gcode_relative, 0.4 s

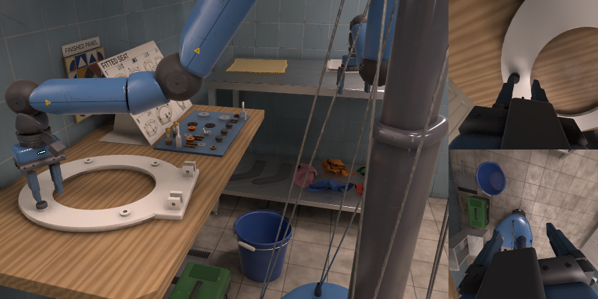R 270 -442 112, 0 0 -100, -57 -82 0, 94. L 412 609 58, 0 1 -100, 0 -100 -1, 38. Base. Camera -428 805 509, 68 -60 -42, -67 -75 -2

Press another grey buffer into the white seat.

T2 G91 G1 X5.9 Y-94.9 Z2.3
